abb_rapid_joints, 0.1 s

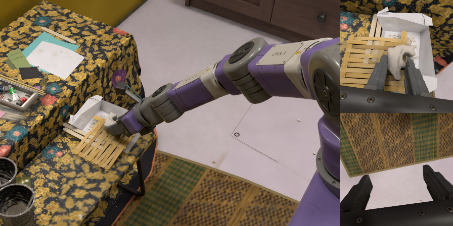R joints -11 109 3 56 -52 29 59, 426 52 41, 0 0 -100, 0 100 0, 94. L joints 50 109 -69 36 -4 -1 -94, 253 722 48, 5 67 -74, 100 -8 0, 33. Torso joints 22. Camera -596 128 1092, 64 33 -69, 50 -87 4
T_ROB_R: MoveAbsJ [-10.8,109.2,2.6,55.6,-51.6,28.9,58.6], vmax, fine, tool0;
T_ROB_R: g_MoveTo 94.0;
T_ROB_L: MoveAbsJ [49.9,108.9,-69.0,36.2,-4.0,-1.4,-94.1], vmax, fine, tool0;
T_ROB_L: g_MoveTo 32.9;
Set_torso [22.3];

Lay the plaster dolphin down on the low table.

T_ROB_L: MoveAbsJ [49.1,108.3,-68.8,42.1,-3.7,-7.1,-93.5], vmax, fine, tool0;
T_ROB_L: g_MoveTo 0.0;
